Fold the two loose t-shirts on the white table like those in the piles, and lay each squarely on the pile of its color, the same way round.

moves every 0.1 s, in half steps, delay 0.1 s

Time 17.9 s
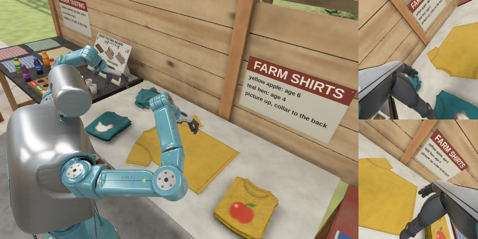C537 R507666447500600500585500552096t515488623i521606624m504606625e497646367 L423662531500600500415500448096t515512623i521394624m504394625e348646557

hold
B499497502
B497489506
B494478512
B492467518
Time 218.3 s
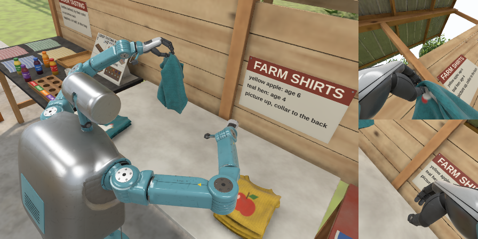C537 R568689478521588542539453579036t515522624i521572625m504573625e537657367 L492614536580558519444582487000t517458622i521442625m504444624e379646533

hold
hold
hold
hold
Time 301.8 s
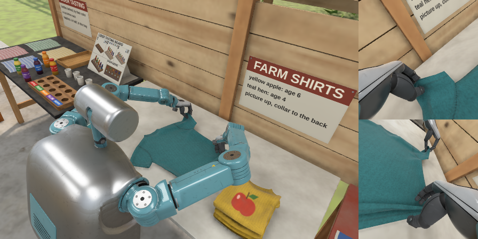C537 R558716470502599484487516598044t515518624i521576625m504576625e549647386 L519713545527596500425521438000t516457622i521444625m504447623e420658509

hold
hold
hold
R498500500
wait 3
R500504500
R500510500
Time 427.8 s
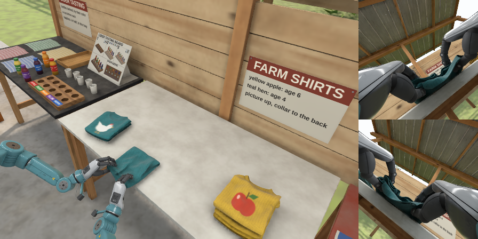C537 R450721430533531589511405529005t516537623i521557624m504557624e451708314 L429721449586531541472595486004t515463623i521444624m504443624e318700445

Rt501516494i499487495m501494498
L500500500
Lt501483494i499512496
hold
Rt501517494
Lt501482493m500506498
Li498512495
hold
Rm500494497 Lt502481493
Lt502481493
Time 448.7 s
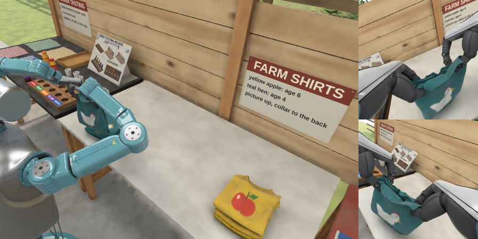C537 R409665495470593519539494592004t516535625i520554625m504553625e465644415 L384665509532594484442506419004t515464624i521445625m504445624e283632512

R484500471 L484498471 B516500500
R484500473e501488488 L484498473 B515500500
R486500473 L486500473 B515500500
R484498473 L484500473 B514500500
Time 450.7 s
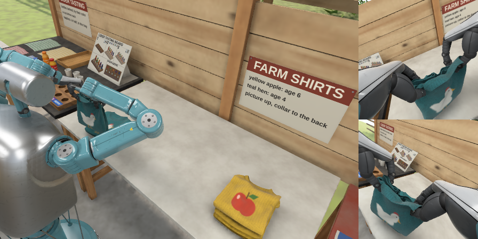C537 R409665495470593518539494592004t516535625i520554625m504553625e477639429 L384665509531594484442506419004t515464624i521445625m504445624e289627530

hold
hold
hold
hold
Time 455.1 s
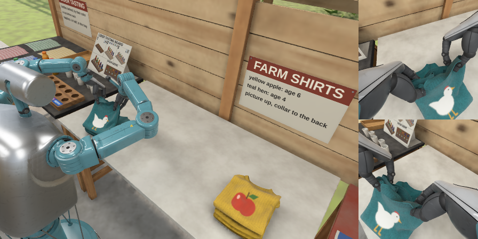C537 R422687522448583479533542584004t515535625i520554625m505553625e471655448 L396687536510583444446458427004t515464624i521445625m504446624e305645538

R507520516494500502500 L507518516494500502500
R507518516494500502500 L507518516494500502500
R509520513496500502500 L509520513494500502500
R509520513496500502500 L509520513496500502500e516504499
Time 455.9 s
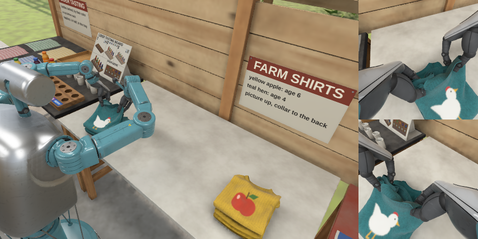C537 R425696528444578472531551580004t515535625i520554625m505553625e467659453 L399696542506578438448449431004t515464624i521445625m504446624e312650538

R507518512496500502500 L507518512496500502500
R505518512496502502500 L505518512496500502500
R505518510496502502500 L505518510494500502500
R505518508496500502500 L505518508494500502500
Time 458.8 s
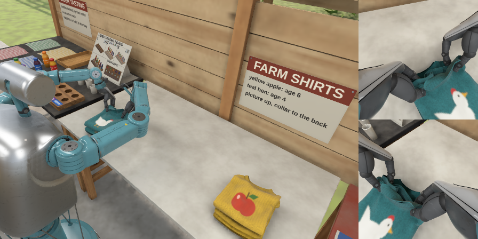C537 R428709535439571464528561574004t516535625i520554625m505553625e460666461 L402710549501571429452439437004t515464624i521445625m504445625e323659537

R502498502508500495500t499501500i500504500 L502500502508500495500t500502500i500495500m500495500
R502498502508500495500t499497500i500507500m500508500 L502500502508500495500t500504500i501494500m500494500
R500500502508500495500t499499500i500504500m500504500 L502500502508500495500i500495501m500495501
R502500502510500495500t499495499i500507499m500506500 L502500502508500495500t500505500i500494500m500495500
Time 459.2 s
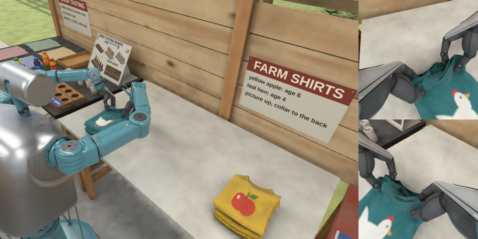C537 R428709535442575469530555578012t515533625i521561626m504560625e462664459 L403710549504575434450445434013t515467624i521439625m504439625e320659538

R500500502510500495500t500498499i500502499m500501500 L502500502508500493500i500497500m500497500
R500500502508500495500t500495500i500504500m500504500 L500500504508500495500t500504500i500497500m500497500
R500500502508500495500i500502500 L500500504508500495500i500498500m500497500
R502498502508500495500t500495500i500504500m500505500 L502500502510500495500t500504500i500497500m500496500
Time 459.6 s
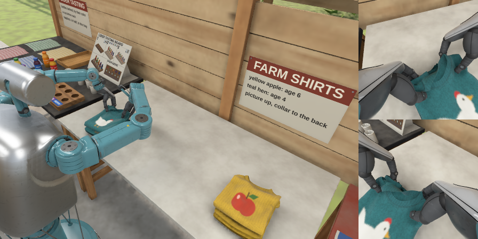C537 R428710536445579473531549581021t515529624i521565625m504564625e464664457 L403710550507579439448450431022t515472624i521435625m504435625e318658538

R502498502508500495500t500497500i500502500m500503500 L502500502510498495500t500503500e488490503
R500498504508500495500t500496500i500504500m500504500 L502498504508500495500t500504500i500496500m500496500
R500500504508500495500i500502500 L502498504508500495500
R502498504510500495500t500495500i500505500m500505500 L504498504508500495500t500504500i500495500m500496500
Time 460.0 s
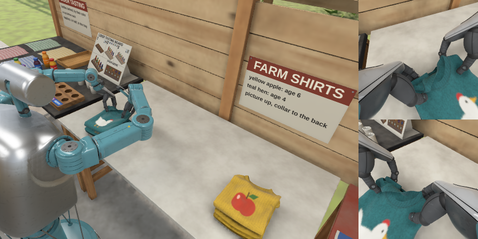C537 R428709537447582478533543584029t515525624i521569625m504569625e465665456 L404710551510582444447457428030t515475624i521431625m504431625e316657538

R502498504510500495500t500497500i500502500m500502500 L502498502508500495500i500497500
R502500504508500497500t500495500i500505500m500504500 L502498504508500495500t501505500i500496500m500496500
R502500504508500495500t501498500i500502500m500502500 L502498504508500495500t501503500i500498500
R502498506508500495500t501495500i500505500m500505500 L504498504508500495500t500505500i500496500m500496500
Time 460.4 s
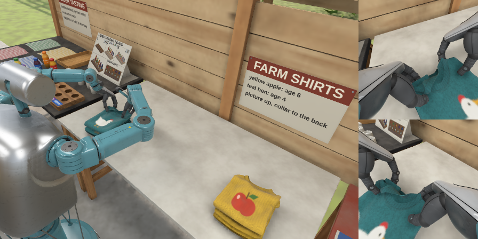C537 R429709538450585483534538586036t515521624i521572625m504572625e466665454 L404710551512585448445462425037t515479624i521427625m504427625e314657539

R502496506508500495500t500498500i500502500m500502500 L504498504510500493500t500503500
R502498504508500495500t500495500i500505500m500505500 L502500504510500495500t500505500i500495500m500496500
R500498504508500495500t500498500i500502500m500502500 L502498504508500495500t500502500i500498500m500498500
R500498504510500495500t500494500i500505500m500505500 L502498504508500495500t500505500i500496500m500495500
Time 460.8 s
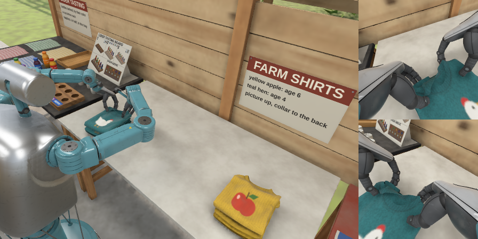C537 R430709539453588489535530588046t515516624i521578625m504578625e467665453 L405709553515588454444470423047t515484624i521422625m504422625e313656539

R500498504510500495500t500498500i500502500m500502500 L502498504508500495500t500502500i500498500m500498500
R500500502508500495500t500494500i500505500m500505500 L502500502508500495500t500505500i500495500m500495500
R502500502508500495500t500498500i500502500m500502500 L502500502508500495500t500502500i500498500m500498500
R500500502508500495500t500494500i500505500m500505500 L500500500508500495500t500505500i500495500m500495500
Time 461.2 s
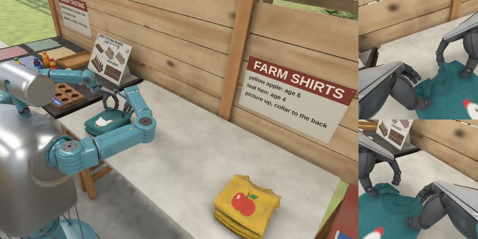C537 R430709540456590494536524590055t515512624i521582625m504582625e468665452 L406709554519589459443476421055t515488624i521418625m504418625e311656539

R500498502508500495500t500496500 L500498500508500495500
hold
R500500500502500500500 L500500500
hold
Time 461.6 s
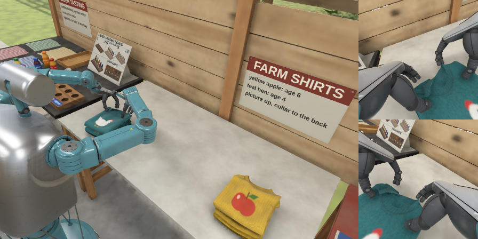C537 R430708540458591498537519591063t515508624i521586625m504586625e469665451 L406709554521591463443481420062t515492624i521414625m504414625e310656539

hold
hold
L500500500502500500500
L502502502504500498500
L502502502504500498500
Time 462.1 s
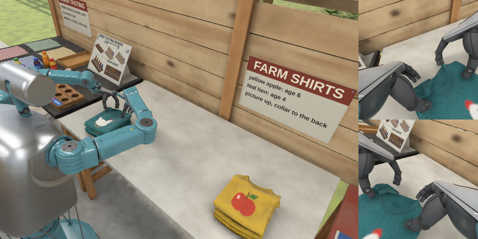C537 R430709540458591498537519591064t515508624i521586625m504586625e469665451 L406709554521591464442482420063t515492624i521414625m504414625e310656539

L502502502
L502500502504500500500e504494500
L504500502504500498500e504494500
L504500502e502496500
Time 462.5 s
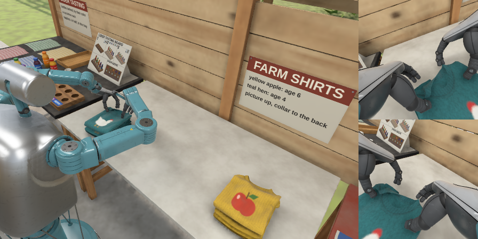C537 R430709540458591498537519591064t515508624i521586625m504586625e469665451 L407709554522591466442484420063t515492624i521414625m504414625e310655539

Re500492500 L502502504
L505500508
L505500508
L505500508
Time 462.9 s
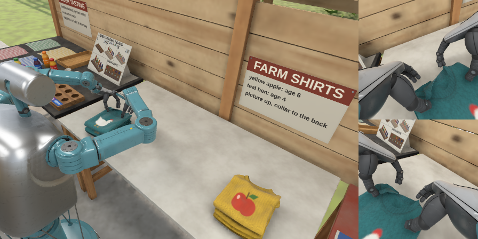C537 R430708540458591498537519591064t515508624i521586625m504586625e469664451 L407709555523592467442485420063t515492624i521414625m504414625e310655539

L505500510
L507500512
L507500512
L507500512
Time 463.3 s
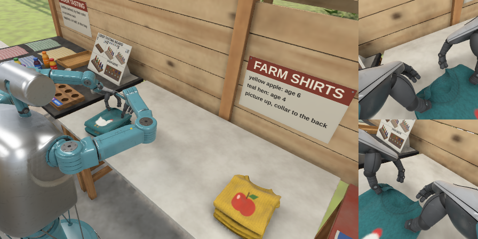C537 R430709540458591498537519591064t515508624i521586625m504586625e469664451 L409709557523592467442485420063t515492624i521414625m504414625e312656539

L505500514
L505500512
L505502512
L507502512
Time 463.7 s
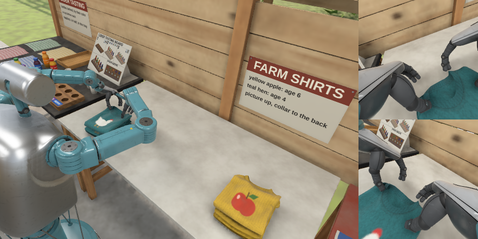C537 R430709540458591498537519591064t515508624i521586625m504586625e469664451 L410709560523592467442485420063t515492624i521414625m504414625e313656539

L507500512
L505498512
L505500512
L507502512
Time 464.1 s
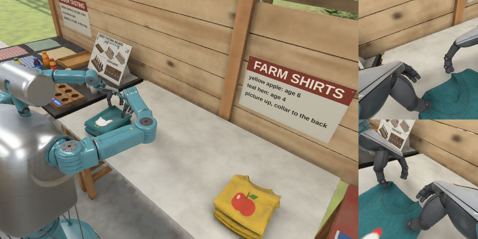C537 R430709540458591498537519591064t515508624i521586625m504586625e469664451 L411709562523592467442485420063t515492624i521414625m504414625e315657538

L507502512
L507500512
L507500512
L507502514
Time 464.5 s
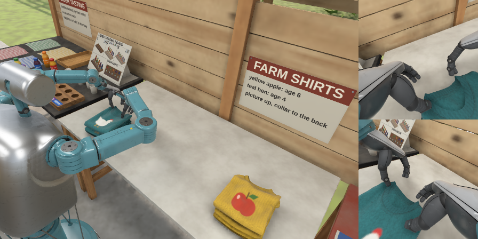C537 R430709540458591498537519591064t515508624i521586625m504586625e469664451 L413710565523592467442485420063t515492624i521414625m504414625e318658538

L507502514
L505502512
L505500510
L505500510
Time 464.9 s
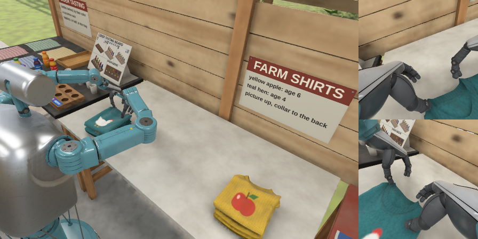C537 R430709540458591498537519591064t515508624i521586625m504586625e469664451 L414710567522592467442485420063t515492624i521414625m504414625e320659538

L505502508
L504502506
L502500506
hold
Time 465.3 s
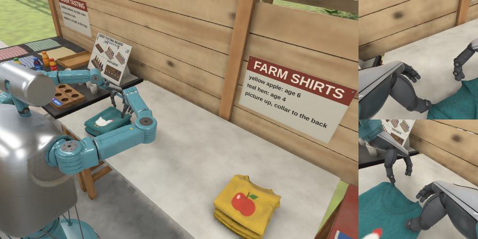C537 R430709540458591498537519591064t515508624i521586625m504586625e469664451 L415710569523592467442485420063t515492624i521414625m504414625e322659537

hold
hold
R502496500502500500500t500497500i500503500m500503500 L502496502t500503500i500498500m500498500
R502492502504500498500t500498500i500502500 L502492504502500500500t500502500
R504488504t500495500i500505500m500505500 L502488506t500504500i500496500m500496500
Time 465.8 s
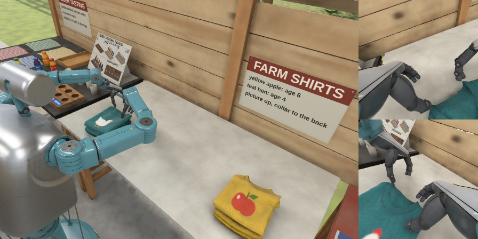C537 R430708540458591499537518591066t515506624i521587625m504587625e470664450 L415710570523592467442485420065t515493624i521413625m504413625e322659537

R502486504504500498500t500498500i500502500m500502500 L503486508502500500500t500502500i500498500m500498500
R504486506504500498500t500495500i500505500m500505500 L505482508502500498500t500504500i500496500m500496500
R504484506504500496500t500498500i500502500m500502500 L505480508504500498500t500502500i500498500m500498500
R504482504504500496500t500494500i500506500m500505500 L500480506t500505500i500496500m500496500
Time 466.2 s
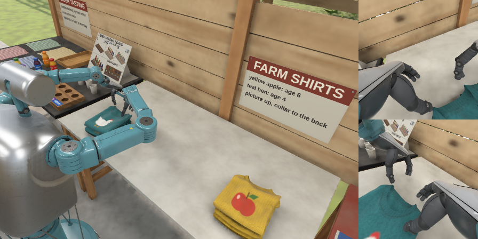C537 R431706541460591501537515592073t515503624i522591625m504591625e470663450 L415707571523592468442487420071t515496624i521410625m504410625e323658537

R504480504506502498500t500497500i500502500m500502500 L498480506504500500500t500502500i500498500m500498500
R506478502510502495500t500496500i500504500m500505500 L494478502508498497500t500504500i500496500m500496500
R506476498512500493500 L488476499512500493500i500498500m500498500e466478506
R510472493513500491500t500497500i500503500m501504500 L480470495513500491500t500504500i500497500m500496500
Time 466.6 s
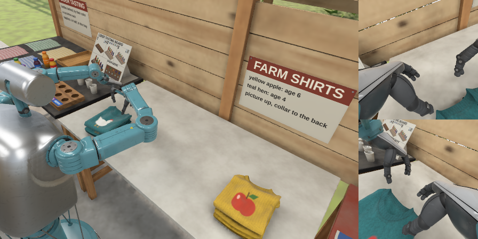C537 R432701542463593507538508592084t515497624i522596625m504596625e470661449 L415702572525593473442492419080t515501624i522405626m504406625e322656537

R515468491515500491500t500497500i499503500 L476466494513500491500m500498500
R519464487516500493500m500502500 L471464492514500493500t501503500i500497500m500497500
R521462485514500493500t501497500i500502500m500502500 L467462490514500493500
R521462483514500493500i500502500m500502500 L461460487514500493500t500503500i500497500m500497500
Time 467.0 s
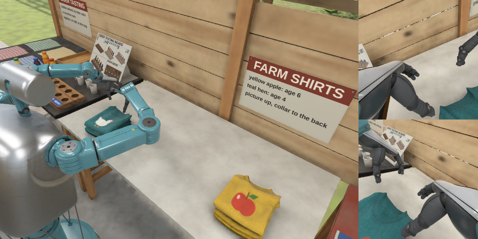C537 R436694540469593517538496592091t515494624i521600625m504599625e474660445 L410695571531594483442504418087t515505624i522402626m504402625e312651538

R523462480513500491500t500498500i500502500m500503500 L459460485513500491500t500502500
R525462478513500491500 L461460487513500491500t500502500i499497500m500497500
R525462480514498493500t500498500i500502500m500503500e516486465 L461460487514502493500
R525464480514498493500e516486463 L461464487514502493500t500502500i500498500m500497500
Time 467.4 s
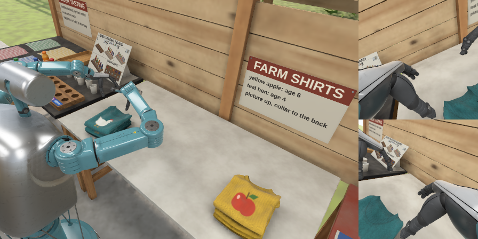C537 R441686536474593527538484591096t515491624i521602625m504602626e477658438 L402686569537593493443516419094t515507624i521398625m504399625e299648538

R523468480513500491500t500498500i500502500m500502500 L463466486514500493500t500502500e451488491
R519472483515500491500t500499500 L467470488514500493500t500503499i500498499m501497500e457492491
R517476487516500493500t500498499i500502499m500502499 L473474490516500493500e459496491
R513482489514500493500 L477482492515500491500t500503499i500496498m500497500e467500492
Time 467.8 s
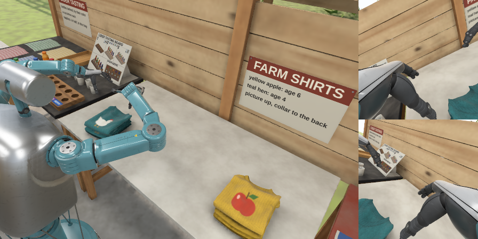C537 R446679533480591537536472589096t515489624i521604625m504605626e480656430 L394679566541591503444528422096t515510624i521399626m504396625e289646536

R509488491512500493500m500501500 L484488495514500493500e472504494
R504494496508500495500i500501500 L492492499t500501500
R502496498 L498496498502500498500
hold
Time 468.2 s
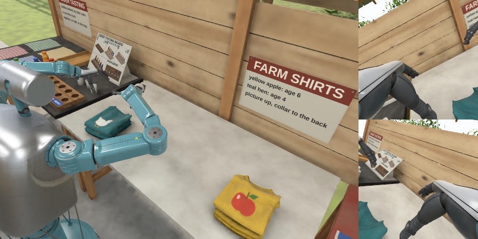C537 R448676532483589543535464587096t515488623i521606624m504606625e482656426 L392676566545589510445536424096t515513623i521399626m504394625e283646535

hold
hold
B495500500
B485500500
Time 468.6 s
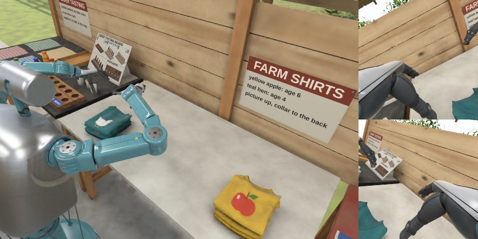C537 R448676532483589543535464587096t515488623i521606624m504606625e482656426 L392676566546588510446536424096t515512623i521399626m504394625e283647535

B475500500
B465500500
B456500500
B449499501
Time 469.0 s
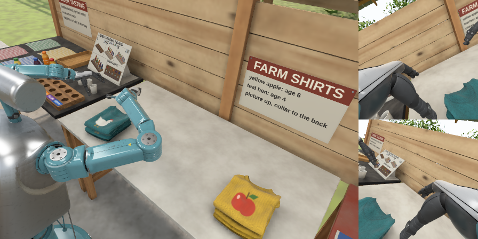C537 R442677521483589543535464587096t515488623i521606624m504606625e477656417 L386677555546589509446536424096t515512623i521399626m504394625e278647527

B443499501
B438500500
B435500500
B433499501
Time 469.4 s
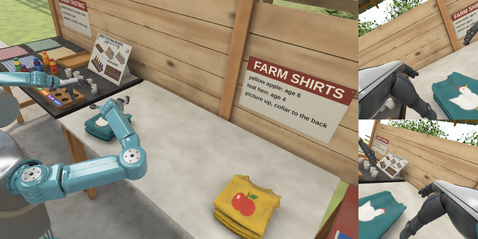C537 R429676499483589543535464587096t515488623i521606624m504606625e465656396 L373677532546588510446536424096t515512623i521399626m504394625e266647505

B433499501
B435500500
B439500500
B444500501
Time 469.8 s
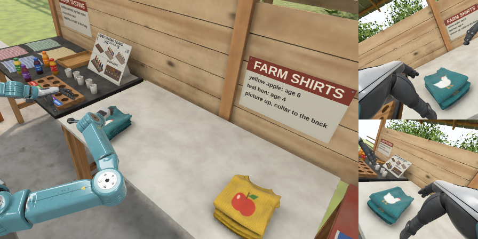C537 R417676476483589543535464587096t515488623i521606624m504606625e451656370 L361676510546588510446536424096t515512623i521399626m504394625e252647479

B450499501
B457499500
B466500500
B475500500
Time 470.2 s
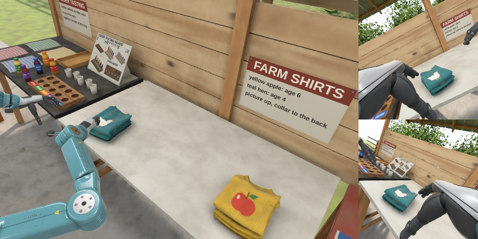C537 R405676454483589543534464587096t515488623i521606624m504606625e440656351 L349676488546588510446536424096t515512623i521399626m504394625e241647459

B485500500
hold
hold
hold
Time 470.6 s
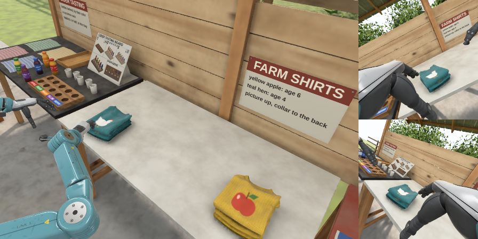C537 R402676450483589543534464587096t515488623i521606624m504606625e436656344 L346676483546588510446536424096t515512623i521399626m504394625e238647452

hold
hold
hold
hold
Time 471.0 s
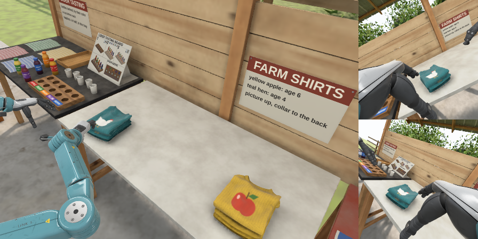C537 R402676450483589543534464587096t515488623i521606624m504606625e437656345 L346676484546588510446536424096t515512623i521399626m504394625e238647453

hold
hold
hold
hold
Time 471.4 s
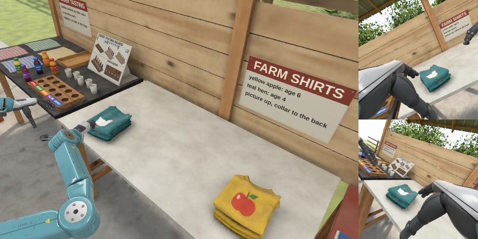C537 R402676450483589543534464587096t515488623i521606624m504606625e437656344 L346676484546588510446536424096t515512623i521399626m504394625e238647453

hold
hold
hold
hold
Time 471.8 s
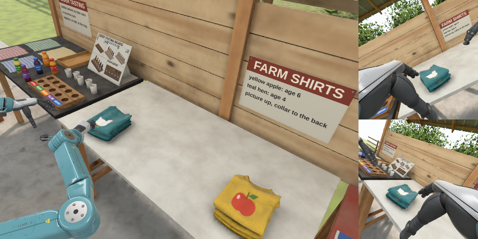C537 R402676450483589543534464587096t515488623i521606624m504606625e437656344 L346676484546588510446536424096t515512623i521399626m504394625e238647453

done
